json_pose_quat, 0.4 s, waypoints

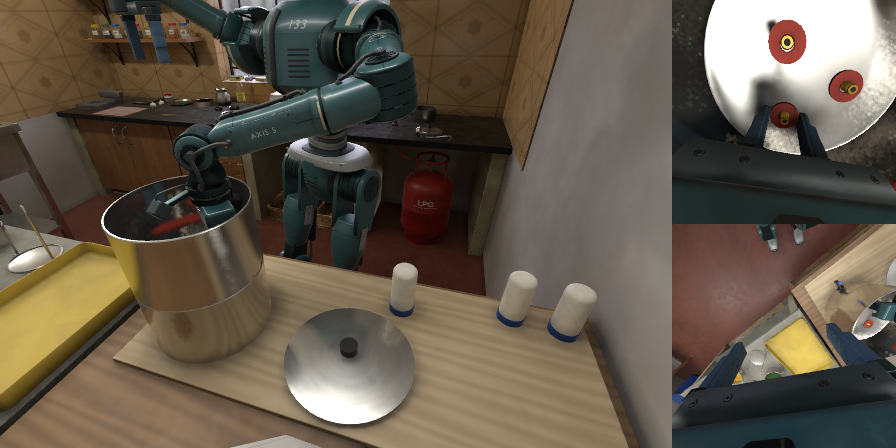R 405 -99 475, 0 0 -100, 0 100 0, 110. L 502 230 162, 1 0 -100, -29 -96 0, 36. Base. Camera 730 724 542, -62 -57 -53, -67 74 -2
{"right": {"position": [0.405, -0.099, 0.475], "rotation": [0.000, 0.001, 1.000, 0.000], "gripper": 0.110}, "left": {"position": [0.502, 0.230, 0.162], "rotation": [0.000, -0.989, 0.147, -0.003], "gripper": 0.036}, "base": [0.000, 0.000, 0.000]}

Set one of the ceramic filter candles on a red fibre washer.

{"right": {"position": [0.405, -0.099, 0.474]}, "left": {"position": [0.502, 0.230, 0.166], "rotation": [-0.002, -0.989, 0.147, 0.000], "gripper": 0.051}}
